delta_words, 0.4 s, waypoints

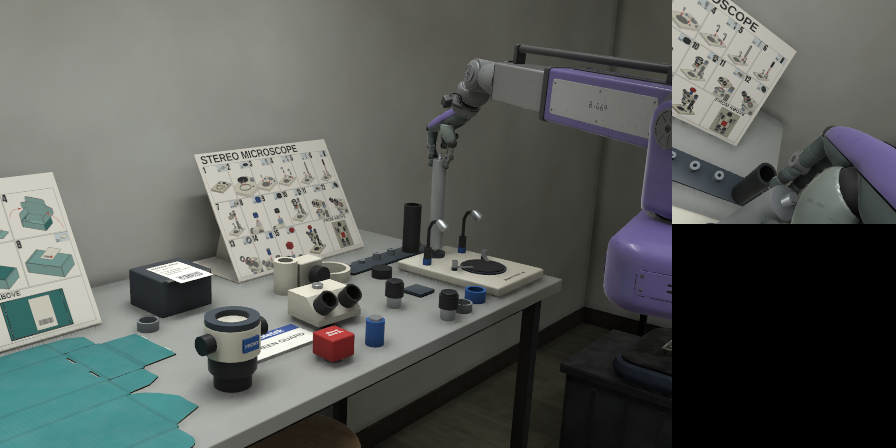R 247 279 1725, 0 100 -1, -54 1 84, 24, tips 15 26 122, 24 64 123, 6 65 123, -8 29 64, -17 31 56. Base. Camera 530, 1 24 97, 100 -3 0

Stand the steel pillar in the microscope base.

R right 1 down 5 near 1 close 15t503529489i498483496m500486494r500500499l501500501
